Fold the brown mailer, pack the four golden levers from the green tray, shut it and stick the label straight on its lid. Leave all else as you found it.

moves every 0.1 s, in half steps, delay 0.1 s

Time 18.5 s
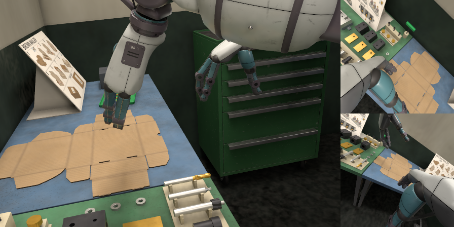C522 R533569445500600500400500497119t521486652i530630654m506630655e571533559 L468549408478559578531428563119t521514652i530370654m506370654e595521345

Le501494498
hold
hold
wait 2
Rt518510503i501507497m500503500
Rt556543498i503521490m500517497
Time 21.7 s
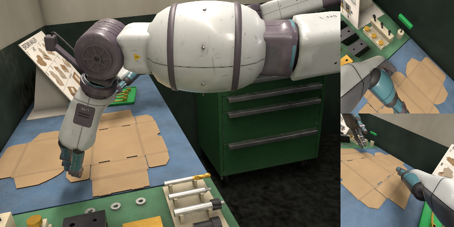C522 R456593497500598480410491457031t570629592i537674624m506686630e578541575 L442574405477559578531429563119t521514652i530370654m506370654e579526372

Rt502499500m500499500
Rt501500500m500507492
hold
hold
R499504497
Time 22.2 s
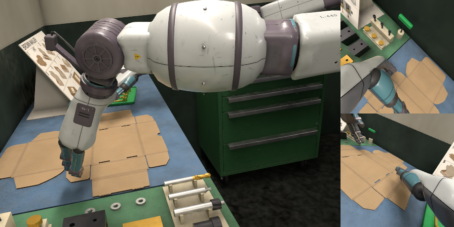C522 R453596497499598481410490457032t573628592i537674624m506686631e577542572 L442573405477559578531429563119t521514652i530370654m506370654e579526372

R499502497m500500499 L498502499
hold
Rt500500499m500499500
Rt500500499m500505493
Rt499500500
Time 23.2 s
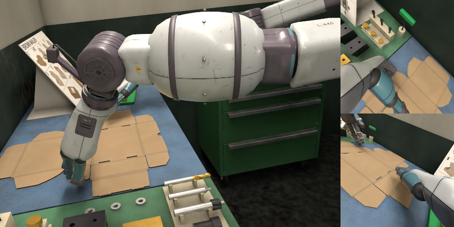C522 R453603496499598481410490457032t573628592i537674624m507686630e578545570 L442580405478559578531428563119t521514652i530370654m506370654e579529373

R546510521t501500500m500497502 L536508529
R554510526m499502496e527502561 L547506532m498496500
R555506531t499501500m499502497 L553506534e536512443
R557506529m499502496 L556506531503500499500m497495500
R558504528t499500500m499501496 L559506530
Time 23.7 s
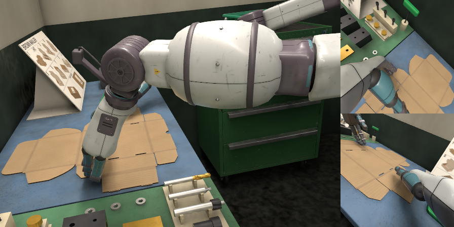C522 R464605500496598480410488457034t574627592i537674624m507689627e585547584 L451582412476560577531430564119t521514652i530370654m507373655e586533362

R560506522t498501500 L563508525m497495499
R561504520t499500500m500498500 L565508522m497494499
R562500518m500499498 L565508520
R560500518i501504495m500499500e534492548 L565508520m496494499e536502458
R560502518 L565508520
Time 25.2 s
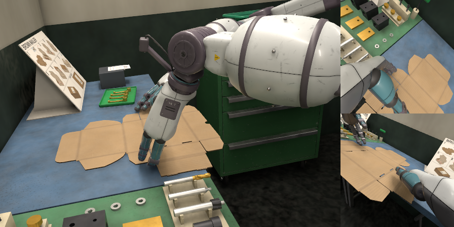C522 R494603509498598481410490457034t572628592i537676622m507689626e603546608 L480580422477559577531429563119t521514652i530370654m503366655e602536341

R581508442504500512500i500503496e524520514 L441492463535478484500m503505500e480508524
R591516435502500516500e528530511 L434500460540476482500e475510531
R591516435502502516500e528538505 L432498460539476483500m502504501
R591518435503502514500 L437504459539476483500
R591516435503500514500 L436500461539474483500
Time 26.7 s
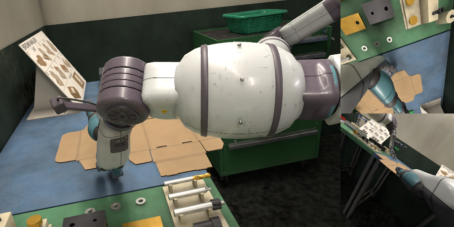C522 R540607475469594485416465459036t572628592i537678619m507690626e616570605 L450575406456517588492402515119t521514652i530370654m506370655e588539361

R502500501 L503498499
hold
hold
hold
R500520500 L499508504
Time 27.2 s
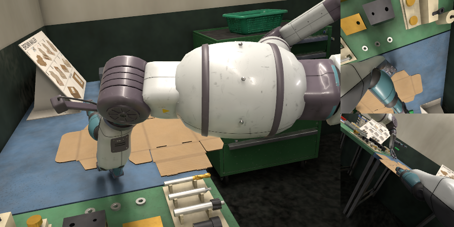C522 R540607475469594485416466458036t572628592i537678619m507690626e616570605 L451575406456517588492402516119t521514652i530370654m506370655e588539360

R503538499 L497514507500502500500
R503546499 L497512507
R500540500500502500500
R500526500
L500500506
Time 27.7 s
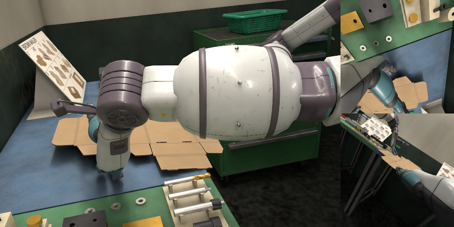C522 R541616475469594485416466459037t572628592i537678619m507691625e619574604 L450577407457517589492402516119t521514652i530370654m506370655e587539362

Rm499499501 L492500540
L485502576
Rm500499500 L480502598
R499500502m500499500e495490502 L480500591e479498537
R500484500 L488500558
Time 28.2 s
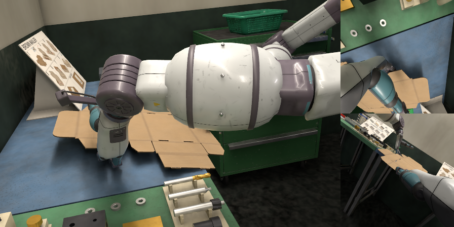C522 R541616475469594485416465459036t572628592i537678619m506690625e619575603 L447577422457517589492402516119t521514652i530370654m506370655e584540368

R500464500 L496498520
R501456498
R497456492
R479466468502508494500e454496458
R459476436505516487500e427510414
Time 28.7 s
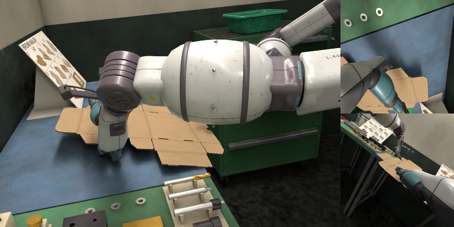C522 R540607474469594485415466460036t572628592i537678619m506689625e616572604 L447577427457517589492402516119t521514652i530370654m506370655e583540371

R449482417507520483500e416516387
R448482414506520485500e420512382
R450480415506520485500e426504379
R453482423505520487500e436498386 L502498501
R470506451505512493500
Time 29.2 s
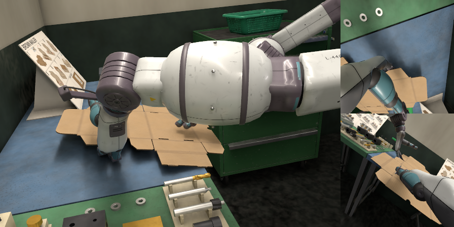C522 R527603454482598494405481474036t572628592i537678619m506689625e597574577 L446577427457517589492402515119t521514652i530370654m506370655e583540371

R490534481
R500550500
R501548503m501499502 L502494505499500504500
R501538503m500499502 L512482513489508517500
Ri500498502 L525470523479516530500
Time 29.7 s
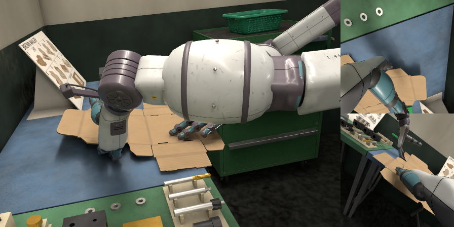C522 R525609450480598496405480478040t572628592i538680616m506695619e595577568 L447576428457518589495402517119t521514652i530369653m506370655e583540370

R499518502501500492500i500498502m500495507 L537468530476520538500
Ri501497503m501494508 L544476531475524540500i500502501
Ri501497503m501493509 L549484528477528536500
Ri501497503m501491511 L552490527479530535500e537506452
Ri501497503m501491511 L554502522479530535500i499501500
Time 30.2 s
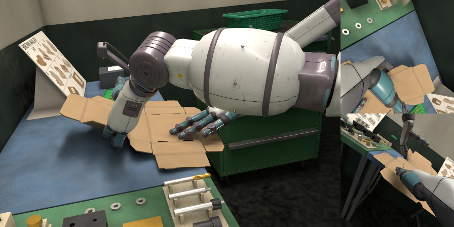C522 R525610450478597495405477478039t572628592i537679617m506695619e596578568 L459569435469525592533412535119t521514652i531371654m506369655e592542356

Ri501498502m501490512 L552506515479532535500
Ri501497502m501489513 L552508510479534535500
Ri501498500m501488513 L553512508480536533500
Rm502488514 L548512504483540532500
Ri501500497m502487514 L543512500485542531500i499499500
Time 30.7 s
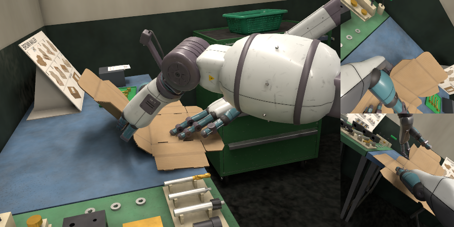C522 R524610450477597495405477479037t572628592i538678619m505692622e596579569 L474571437487537592569436535119t521514652i530372654m506370655e602545345

Ri500499499m502487514 L538510496488544530500i499498499e525512482
Ri501502496 L537512493491544529500e520514487
Ri500500502m503486514 L533512492493546527500e516522498
Ri499501501m503486515 L532516491497550525500e508528507
Rm503486515 L528518490500552522500i500504502e497528518
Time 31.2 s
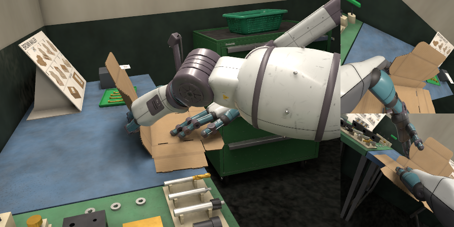C522 R524610450477597495405477478037t572628592i539679616m505691623e596578568 L485573435511546588592463508119t521514652i529367652m507368654e608548341

Ri499498503m503485515 L526522489501552518500i500505502m498502500
L522520487502554516500i500505502
R500520500503498488500i500499502 L519520484501554513500m499504501
R498528499501498496500m503484515e502500501 L517522483500554511500i500504501
R496540500498500506500m503484516e513512505 L515522484500554511500
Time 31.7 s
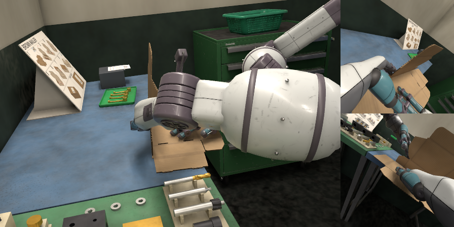C522 R524610450476597495405476479036t572628592i537678619m506690625e596578568 L492578430541551576591480464119t521514652i530370654m505368654e604554348

R489552500494500519500e529528509 L515522489498546510500m499503501
R488556497494498526500m503485515 L514522493497536507500m499503500
R493544497496498516500 L510522496499522504500i500498500
R499530497500498500500i500499500 L507526499497512501500i500497499
Rt499501500 L506530500m500503501
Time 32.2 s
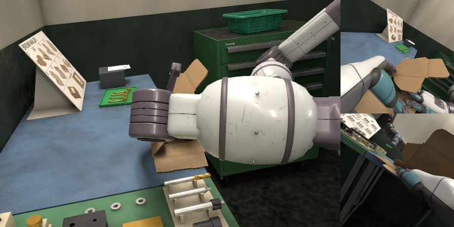C522 R521616449455589490413454481036t572628592i538678618m507689626e603585570 L496583427557556560577487438119t521514652i529372654m506370654e595553359

Ri500499501m502486514 L506532502
Ri500498502 L506530502498500495500
hold
Rt501499501
Ri500498503 L502518505m495505502
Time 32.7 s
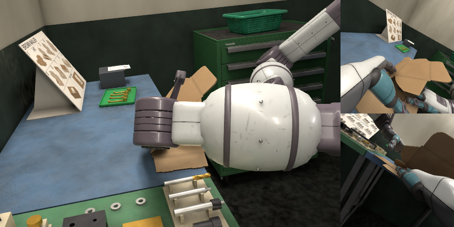C522 R521616449455589490413454481035t573628591i538678618m506690626e604586570 L497585427556557561578490438119t521514652i530370653m510368653e597555359

Ri500499502 L502514505m494505502
Ri500497504 L495496507495496485500m494506503
R502516501503498486500t500500501i500498503m502485514 L486476507497486481500m493506503
R507496503508498469500 L472472506497476486500m493506502e502482484
R514478503512498453500i500497503 L462478504497468492500
R513484501509498461500t501500500i500498502m501485514 L460490503497460497500m498502500
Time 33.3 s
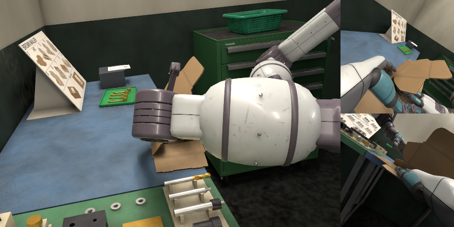C522 R521615449460591491411459480036t574627592i538678619m507690626e602584570 L494581428554553566582484445119t521514652i530370653m504372656e597554357

R509504499505498476500t501500500 L465504507499454497500m499501499
Rm501487513 L470512510501450498500m499500499
Rt498501500 L476514506500454500500i500501501m503497499
Rt499501500 L480506470497474503500i500500501m504496499
Rt498501500i499500500 L482498437494494504500e507482481
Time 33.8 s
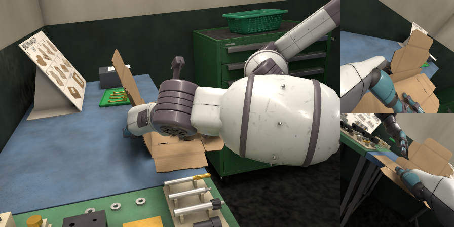C522 R524611450472596494407471479036t574627592i538677620m506690626e598580569 L485581431527553580596482480119t521514652i530370653m502373655e605556349

Rt500500499 L486496445
Rt499500500 Lm501499500
Rm502486513
hold
Ri501500500
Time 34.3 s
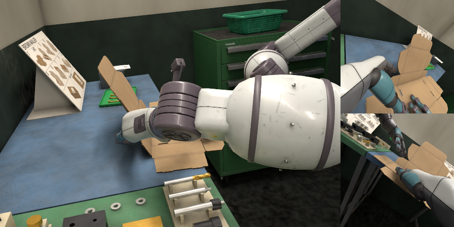C522 R524611450472596494407471479035t572628592i537677620m506690626e598580569 L483581422524556580597483482119t521514652i529372654m506370655e606554346

Rm502486513
L498504499
Rm503486514 L496504499
hold
hold
hold
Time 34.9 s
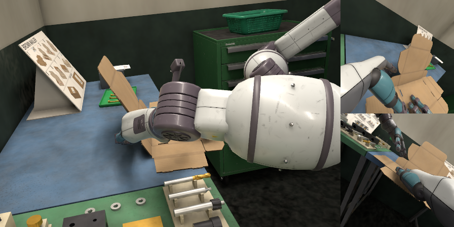C522 R523611450472596494407471479036t572628592i538677620m506690626e598580569 L482581422524556580597483483119t521514652i529372654m506369655e605554347

R504482501e485480500 L503502456485520505500t500497501i500504501m500504500
R509454510e480470511 L507500414471538512500t500493502i500507501m500507500
R528462544500496494500e504476549 L509494413470546520500t500490501i500509500m500510500
R550490578500494500500m499503497e540490589 L517498442471546525500t500489501i501506499m500511500
R562506598499492504500m498510491e563492612 L522496472472546532500t500489500m500511500
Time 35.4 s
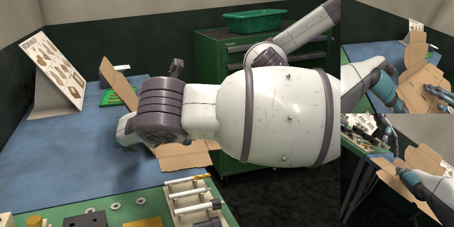C522 R528605455474596494406473477029t572628592i538677620m509676639e597576574 L484583407535571561592489461105t522505654i529382657m506378654e601548348

R564506599498492506500m498511489e571486613 L524492488474544537500t500490500i500504499m500511500
R564510597498492506500m499509491e577480613 L524498494478544539500t500490500i500507500m500511500
R563512596498494506500e583474611 L524500494479544537500t500490500i500509500m500511500
R563512596498494506500e588466609 L525502497479544537500t500490500i500510500m500511500
R563512596497492507500e592458604 L525500497479542537500t500491500i500510500m500511500
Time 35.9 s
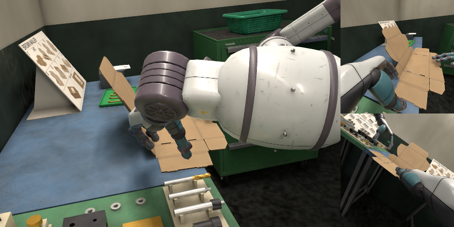C522 R544607481468594490410467472036t572628592i538677620m507690626e616572603 L490582403525592531570505429076t522490654i530392655m506395655e602545346

R555518593497494507500e594458594 L524498499479542537500t500491500i500510500m500511500
R544530584497496507500e590462577 L522500505479542535500t500491500i500511500m500511500
R523548565496496509500e575476554 L519504523481540531500t500492500i500511500m500505500
R504558545496498511500e555496529 L514510545483534526500t500491500i500506500m500505500
R484542524 L503512579486524518500t500497500i500505500m500503500
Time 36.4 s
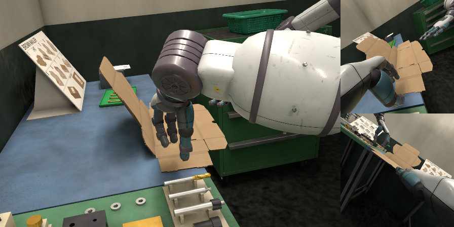C522 R555614501461591485415458469036t572628592i538677620m507690626e639563624 L495583404500600508537507407047t522477654i530409655m506410655e606544341

R469516507 L490510604491516511500t500496500i500503500
R462502498 L485510617492512510500t500498499i500504499
R463502496 L487514618493512508500t500494499i500505499m500502500e458506552
R462500498m500501499 L484514614495510507500t500499500i500501500m499500500e456504556
R467498497 L479516612496506505500i500499500m500499500e455506564
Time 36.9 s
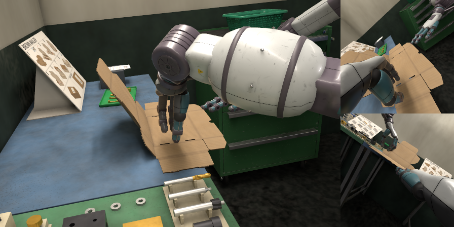C522 R546618503459590485415456469036t572628592i538677620m507690626e640564624 L492586432490600500522502403036t522470653i530415654m506413655e598547351

R477498497m499500500 L472520612m500499500e454510572
R492500499m500501498 L471520605e458508572
Rm500499501 L482514566
L493502523501500503500
hold
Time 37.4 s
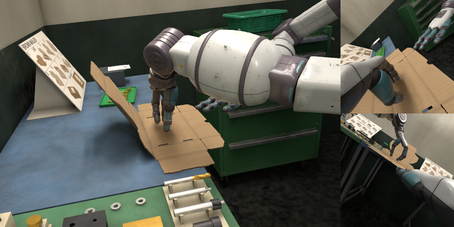C522 R542618502459590485415456469036t572628592i538677620m506691625e637565622 L486590456489599498521501402038t521472654i530413654m506412655e587548368

hold
L501500498
hold
R499502502 L501498503
R499500502
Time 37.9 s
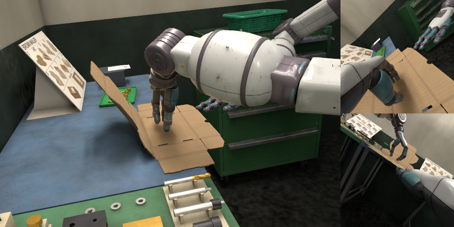C522 R543618502459590485415456469035t572628592i538677620m506690626e637565622 L487590455488599499521501402038t521472654i530413654m506412655e587549368

hold
hold
hold
R508528480497486507500 L496516499500494500500
R514550454496472511500 L491532494500486500500
R511548431496478511500m500500499e494544467 L490542494500482500500
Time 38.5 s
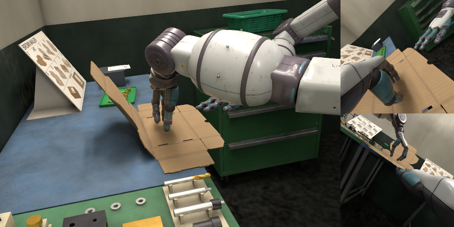C522 R543619501458589483417454467036t572628592i538677620m506690626e638566622 L487591455488599499522502403038t521472654i530413654m506412655e588549368

R498526415497492507500m500499500 L490536494500482500500
R492516406496498505500 L493534495
R488512413496500505500 Lt499500500
R485490442499500502500m500501500e472526458
R490466472501500498500e467492487 Li500500501
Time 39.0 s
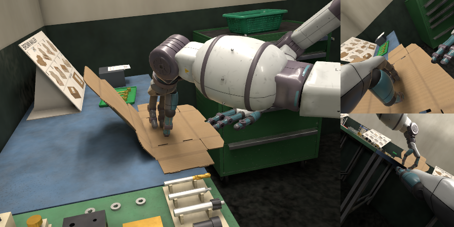C522 R543626480453585476424448461035t572628592i538677620m506689626e633580609 L485594454488599497533501406038t522472653i530413654m506412655e588550368

R495450491503500493500e464468505
R502452501505500487500e464462509 Li500499501
R499448502508500486500e462456508 Lt499499500
R496448500508500486500m500502498e459456505
R487444499507500488500m500502497e456454502 Li500498501
